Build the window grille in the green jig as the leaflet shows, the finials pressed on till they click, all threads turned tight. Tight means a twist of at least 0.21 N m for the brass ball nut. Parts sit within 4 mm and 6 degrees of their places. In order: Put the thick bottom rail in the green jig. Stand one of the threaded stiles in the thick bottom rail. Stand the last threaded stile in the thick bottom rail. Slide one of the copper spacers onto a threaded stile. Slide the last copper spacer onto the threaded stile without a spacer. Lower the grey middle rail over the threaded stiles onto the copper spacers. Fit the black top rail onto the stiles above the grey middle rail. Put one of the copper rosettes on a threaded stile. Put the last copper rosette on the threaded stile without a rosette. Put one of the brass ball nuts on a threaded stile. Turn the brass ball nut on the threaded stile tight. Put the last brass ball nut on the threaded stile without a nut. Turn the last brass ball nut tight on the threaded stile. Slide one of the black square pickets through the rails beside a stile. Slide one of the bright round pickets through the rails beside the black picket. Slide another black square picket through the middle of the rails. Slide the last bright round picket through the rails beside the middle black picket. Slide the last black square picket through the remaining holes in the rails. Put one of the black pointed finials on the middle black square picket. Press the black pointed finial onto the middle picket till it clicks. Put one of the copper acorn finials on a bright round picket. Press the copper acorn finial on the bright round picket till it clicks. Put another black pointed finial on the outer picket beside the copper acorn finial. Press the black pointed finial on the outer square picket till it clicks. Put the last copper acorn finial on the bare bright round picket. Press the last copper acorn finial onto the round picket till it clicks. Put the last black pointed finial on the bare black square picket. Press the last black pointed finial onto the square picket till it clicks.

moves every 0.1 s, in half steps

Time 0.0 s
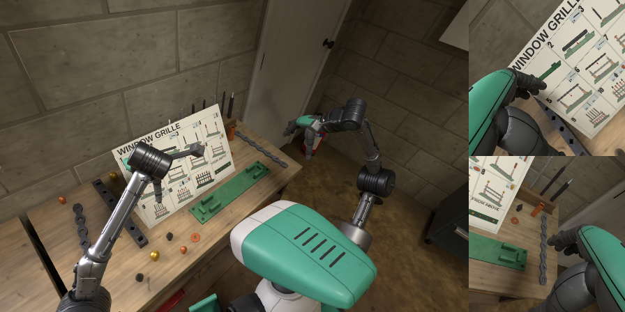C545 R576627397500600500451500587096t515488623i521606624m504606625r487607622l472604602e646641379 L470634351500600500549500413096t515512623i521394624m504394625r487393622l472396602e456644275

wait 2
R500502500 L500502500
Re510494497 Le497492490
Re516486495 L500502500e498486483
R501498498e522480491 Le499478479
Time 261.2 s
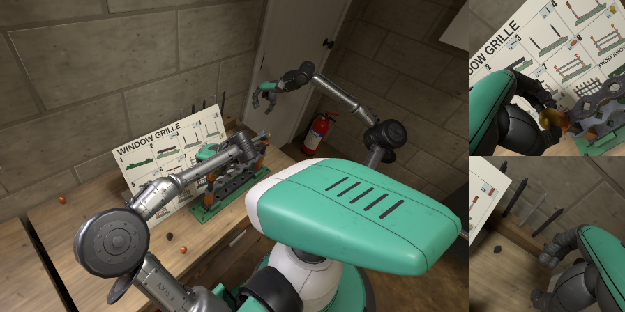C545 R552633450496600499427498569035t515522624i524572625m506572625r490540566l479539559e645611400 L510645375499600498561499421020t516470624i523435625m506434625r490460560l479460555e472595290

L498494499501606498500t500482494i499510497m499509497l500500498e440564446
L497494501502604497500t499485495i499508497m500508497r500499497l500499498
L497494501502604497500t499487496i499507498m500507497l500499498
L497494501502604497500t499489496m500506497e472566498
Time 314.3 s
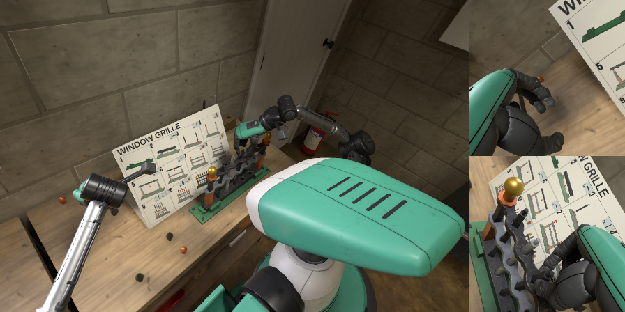C545 R534649401499600497400499501000t515535624i516554625m506543566r491541559l480538557e636633410 L445648338501600501572500430035t515478624i524428625m506428625r490460566l478461559e461619238

hold
R500498500
hold
hold
Rt502511497i502489496l500499501
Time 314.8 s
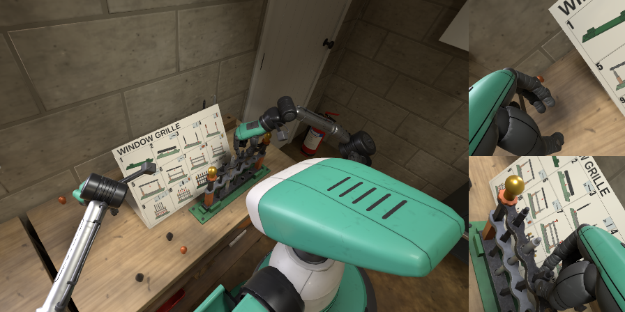C545 R534649401499600497400499501000t515535624i516554625m506543566r491541559l480538557e636634410 L445648338501600501572500430035t515478624i524428625m506428625r490460566l478461559e461619238

Rt500503499i500497499l500500501
Rt500499500i500501500l500501500
Rt500499500i500501500l500501500
Rt500498500i500502500
Rt500498500l501500500
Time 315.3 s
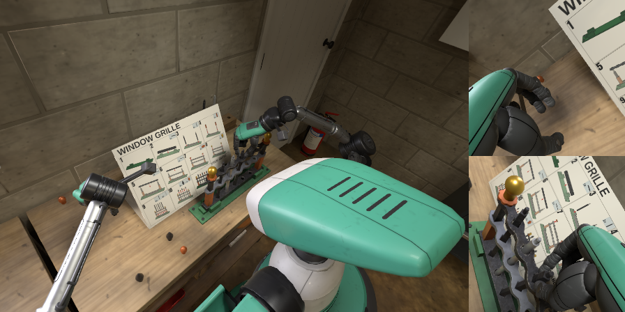C545 R534649401499600497400499501003t515532624i516557625m506543566r490541559l479538557e636634410 L445648338501600501572500430035t515478624i524428625m506428625r490460566l478461559e461619238

Rt500494500i499509500m500500502r500500502
Rr500500503l500500501
Rt501498500i499507500m500500502r500500504l500501502
Rm500500502r499500504
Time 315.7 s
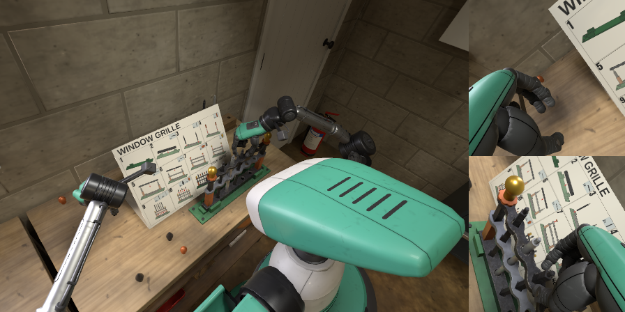C545 R534649401499600497400499501012t515528624i516565625m506544568r491541562l479538558e636634410 L445648338501600501572500430035t515478624i524428625m506428625r490460566l478461559e461619238

Rm500500502
R500498500m500500502r500500502l500500501
R500492500m500500502r500500502l500500501
R501474498t500499500m500500502e493488503
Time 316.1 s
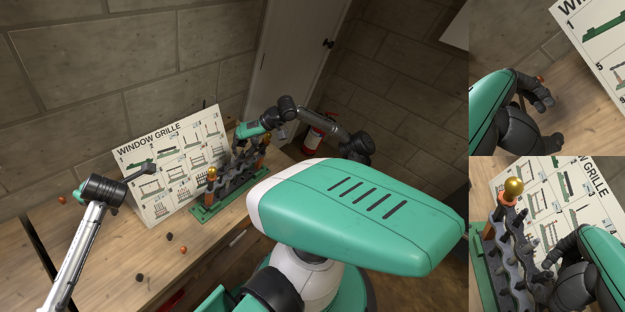C545 R534648401499600497400499501011t515528624i515566626m506543571r490541565l479539559e636634410 L445648338501600501572500430035t515478624i524428625m506428625r490460566l478461559e461619238

R500456500m500500502r500499501
R500446507500502500500m500500502r500499501
R499448523500506500500m500500502
R496456550500514500500
